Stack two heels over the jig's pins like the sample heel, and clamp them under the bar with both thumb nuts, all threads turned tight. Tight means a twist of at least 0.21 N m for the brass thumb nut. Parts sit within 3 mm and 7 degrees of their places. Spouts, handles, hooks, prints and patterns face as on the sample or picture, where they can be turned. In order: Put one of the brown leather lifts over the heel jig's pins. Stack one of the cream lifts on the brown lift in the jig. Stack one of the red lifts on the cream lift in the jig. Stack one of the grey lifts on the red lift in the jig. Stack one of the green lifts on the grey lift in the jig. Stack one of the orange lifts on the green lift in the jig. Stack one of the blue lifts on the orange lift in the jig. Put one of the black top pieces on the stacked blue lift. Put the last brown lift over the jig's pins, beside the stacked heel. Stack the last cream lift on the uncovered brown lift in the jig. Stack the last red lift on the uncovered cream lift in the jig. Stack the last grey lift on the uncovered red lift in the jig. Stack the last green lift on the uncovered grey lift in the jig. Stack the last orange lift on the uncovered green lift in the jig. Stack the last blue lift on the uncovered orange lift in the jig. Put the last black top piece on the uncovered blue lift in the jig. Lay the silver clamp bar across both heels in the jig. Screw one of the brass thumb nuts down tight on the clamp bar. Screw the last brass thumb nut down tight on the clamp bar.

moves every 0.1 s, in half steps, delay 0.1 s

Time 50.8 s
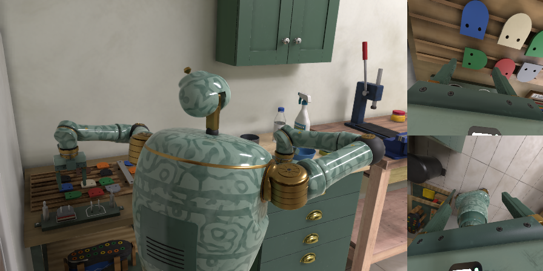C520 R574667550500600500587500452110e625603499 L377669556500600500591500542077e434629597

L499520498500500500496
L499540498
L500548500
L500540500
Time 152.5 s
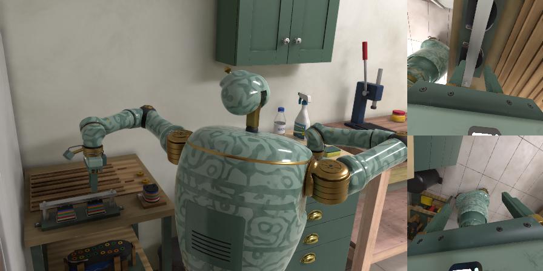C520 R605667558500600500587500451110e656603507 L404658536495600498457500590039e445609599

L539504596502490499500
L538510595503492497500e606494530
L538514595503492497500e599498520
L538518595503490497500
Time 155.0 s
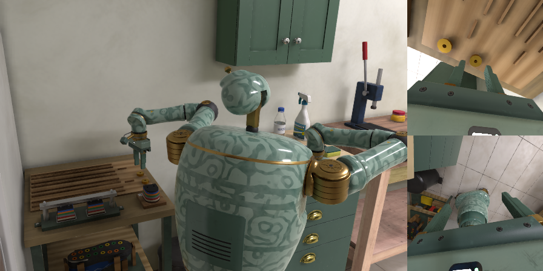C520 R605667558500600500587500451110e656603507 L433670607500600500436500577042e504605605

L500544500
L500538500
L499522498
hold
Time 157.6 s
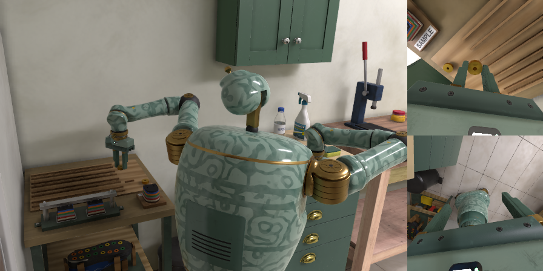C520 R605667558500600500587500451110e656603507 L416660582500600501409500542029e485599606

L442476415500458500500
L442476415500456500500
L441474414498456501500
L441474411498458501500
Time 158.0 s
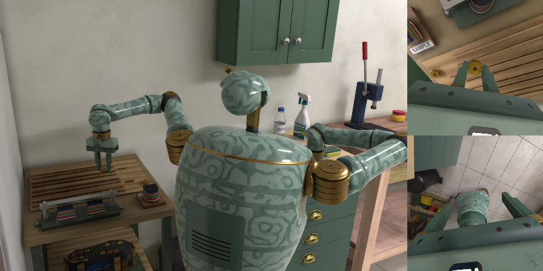C520 R605667558500600500587500451110e656603507 L405656567500600501401500516029e466596604

L442476412498458501500
L441478414500456500500
L441482414500456500500
L439486412498458501500
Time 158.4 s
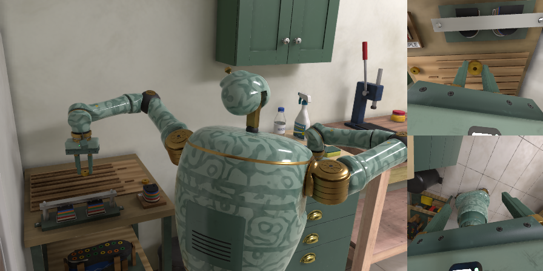C520 R605667558500600500587500451110e656603507 L391650546501600501402501480029e446594596

L439490412500458503500
L438494414500456503500
L438498414500456503500
L440500417500460503500
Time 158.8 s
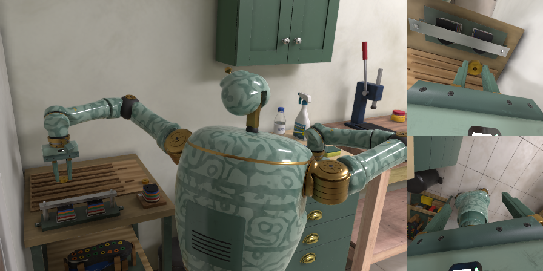C520 R605667558500600500587500451110e656603507 L378648528501600500413501450029e428596583

L449506430500470503500e439554434
L461510446500482500500e454566447
L478506469500492500500
hold
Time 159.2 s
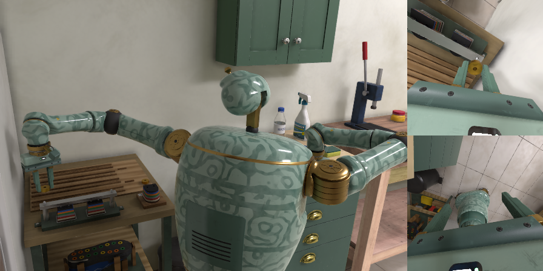C520 R605667558500600500587500451110e656603507 L369650514501600500424501435029e415607569

L500500500500500503500
L500498503
hold
L499502498
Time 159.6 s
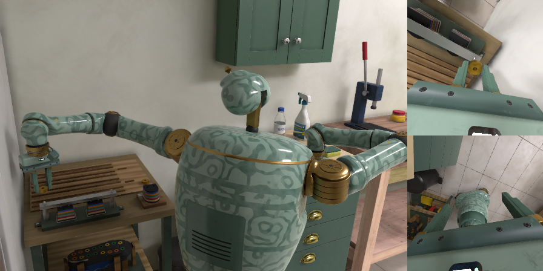C520 R605667558500600500587500451110e656603507 L368650514500600500424500435029e414609568

L498520501
L498538504
L497542505
L497534503
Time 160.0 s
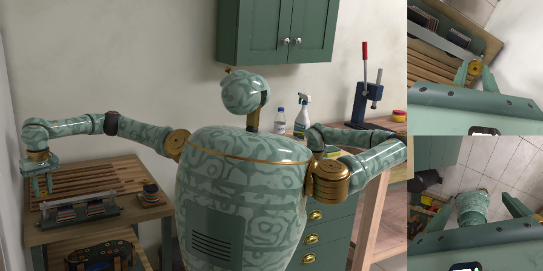C520 R605667558500600500587500451110e656603507 L368656514500600500425500434029e415609568

L498518501
L500506500
hold
hold
hold
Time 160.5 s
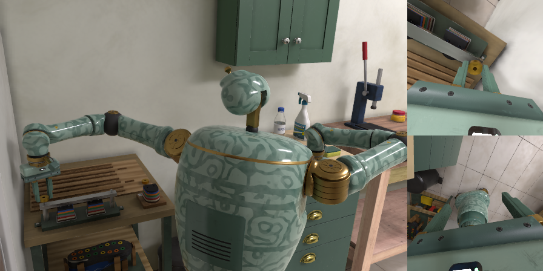C520 R605667558500600500587500451110e656603507 L368659515500600500424500434029e415608569

L500502497
L500506497
L499508498
L500508500
L500510500
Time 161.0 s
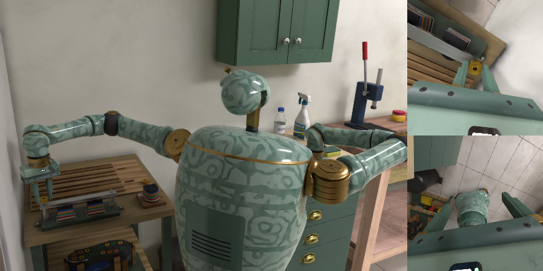C520 R605667558500600500587500451110e656603507 L368660514500600500425500434029e415609569

L500510500
L500514500
L499500498
hold
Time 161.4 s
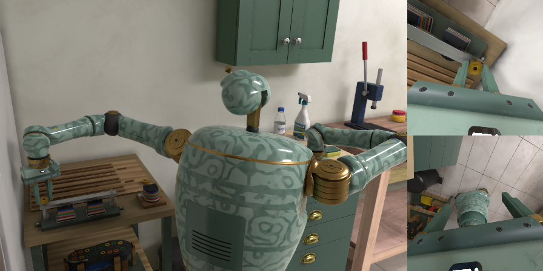C520 R605667558500600500587500451110e656603507 L368661514499600500424499434029e415608569

hold
hold
L500500500
hold
L500500500500506500500
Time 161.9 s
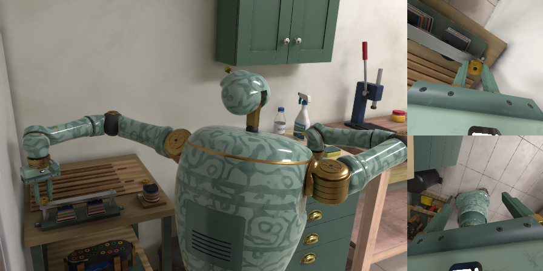C520 R605667558500600500587500451110e656603507 L368661514500600500424500434029e415609569

L500500500502530499500
L500500500502554499500
L500498500500566500500
L500496500502562499500
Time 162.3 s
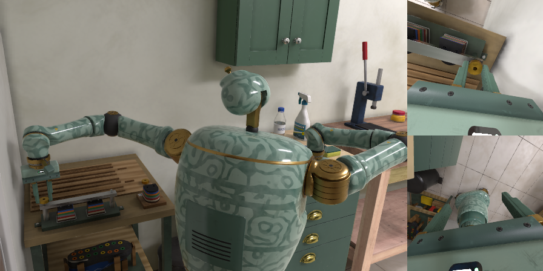C520 R605667558500600500587500451110e656603507 L368661514500600500410500457029e415609569

L500494500500538497500
hold
L500494500500502500500
hold
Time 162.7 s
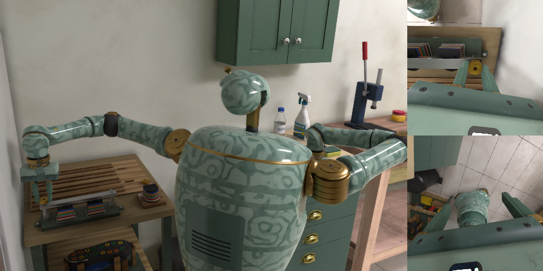C520 R605667558500600500587500451110e656603507 L368661514500600500402500478029e415609568

hold
L500498500500546500504
L500498500500592500500
L502500499502610499500
L502500499502612499500
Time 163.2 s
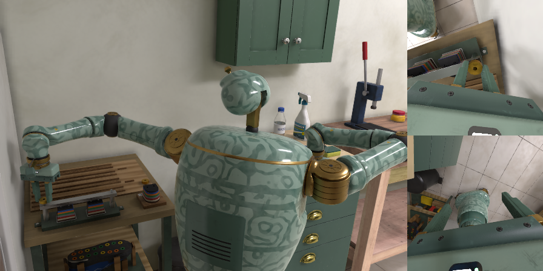C520 R605667558500600500587500451110e656603507 L367661514500600501402500520029e415610569

L502500499499612498500
L502500499499612498500
L502500499500612497500
L502500499500614497500
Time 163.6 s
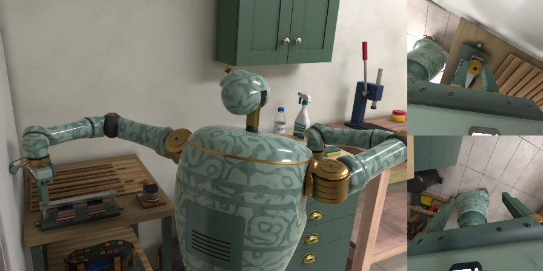C520 R605667558500600500587500451110e656603507 L367661514500600501448499585029e415610568

L502500499500614497500
L503500497499612498500
L503500497499612498500
L503500497500612497500
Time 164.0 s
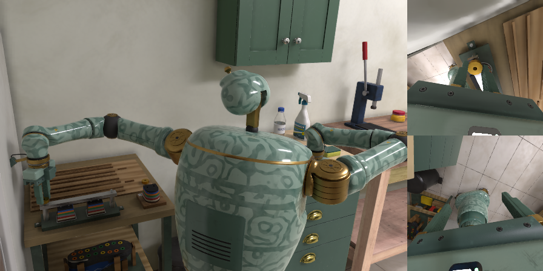C520 R605667558500600500587500451110e656603507 L367661515500600501527499596029e414611568

L503500497500614497500
L503500497499614498500
L502498496499612498500
L502498496499612498500
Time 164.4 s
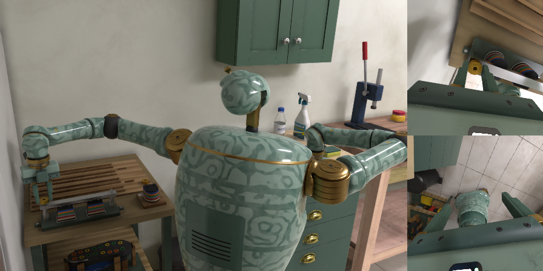C520 R605667558500600500587500451110e656603507 L367661515500600500589500545029e415611568

L502498496499612498500
L502500496499606498511
L502500496499568498500
hold
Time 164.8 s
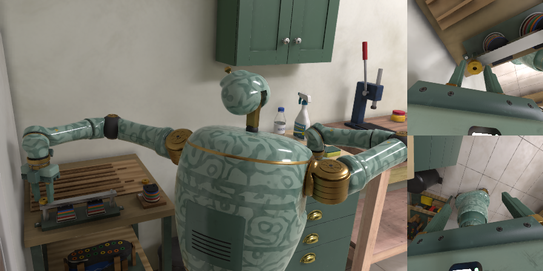C520 R605667558500600500587500451110e656603507 L368661514500600500596500471040e415612569

hold
hold
hold
L500498500500454500500
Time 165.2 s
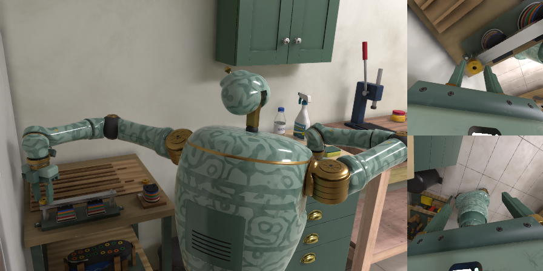C520 R605667558500600500587500451110e656603507 L368661514501600500594499467040e414612568

L500498500501408502500
L500500500501386502500
L499500498500384500500
L499500498500384500500
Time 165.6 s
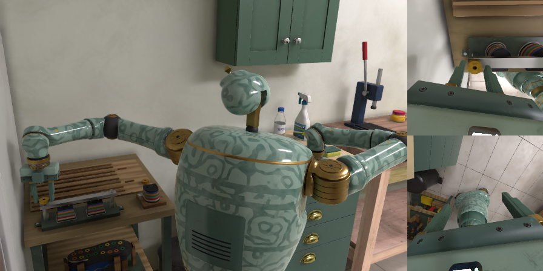C520 R605667558500600500587500451110e656603507 L368661514500600500598500519040e414612568

L500500500500384500500
L500500500498386501500
L500500500498386501500
L500500500500384500500
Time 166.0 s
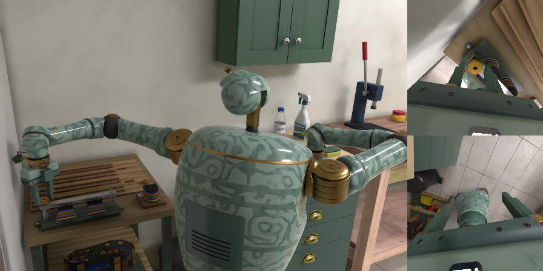C520 R605667558500600500587500451110e656603507 L368661514500600500542500591040e414612568

L500500500501384502500
L499500498501386502500
L500500500500386500500
L500500500500384500500
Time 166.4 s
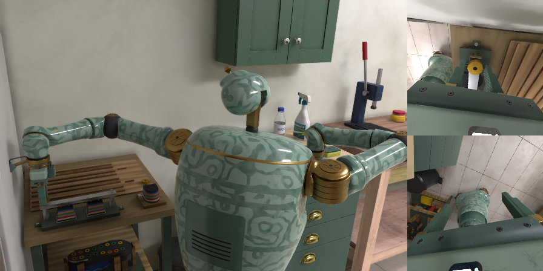C520 R605667558500600500587500451110e656603507 L368661514500600500461500592040e415611569

L500500500498384501500
L500500500498384501500
L500500500501386502500e502492499
L499500498501386502500
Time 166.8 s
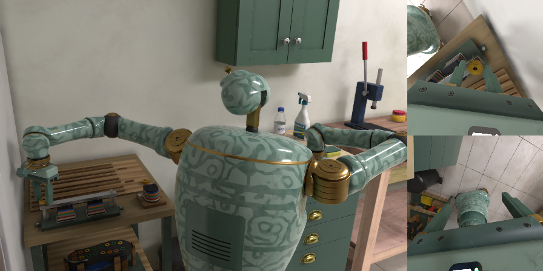C520 R605667558500600500587500451110e656603507 L368661515500600500405500532040e415611569

L499500498500384500500
L500498500500384500500
L500498500498392501484
L500500500498432501500
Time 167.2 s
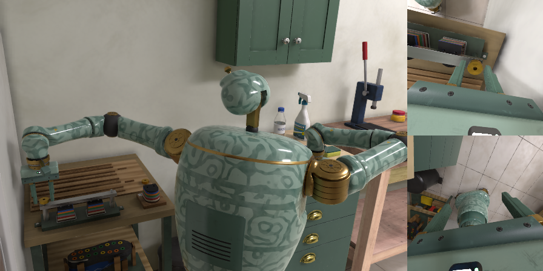C520 R605667558500600500587500451110e656603507 L368661515500600500413501451039e415610568

L500500500500474500500
hold
L500500500500508500494
L500500500500548500500
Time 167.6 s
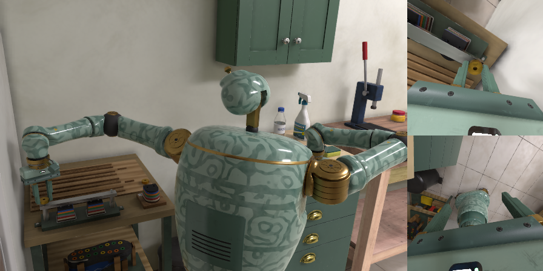C520 R605667558500600500587500451110e656603507 L367661515501600500425500434029e415609569

L500500500500590500500
L500500500502610499500
L500500500502614499500
L500500500502614499500
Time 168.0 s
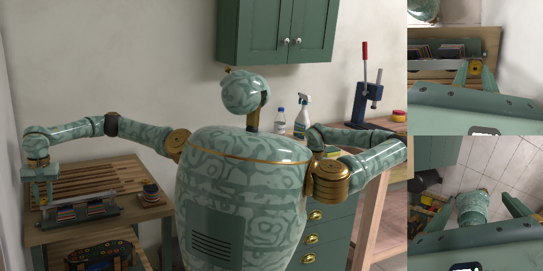C520 R605667558500600500587500451110e656603507 L368661515500600500400500492029e415610569

L500500500500614497500
L500500500499614498500
L499500498499616498500
L499500498500616497500
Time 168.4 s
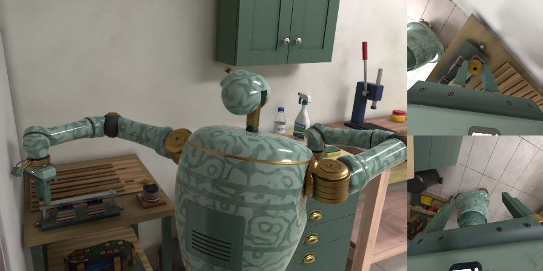C520 R605667558500600500587500451110e656603507 L368661515500600500427500568029e415610569

L499500498500614497500
L499500498500614500500
L500500500500614500500
L500500500500614500500
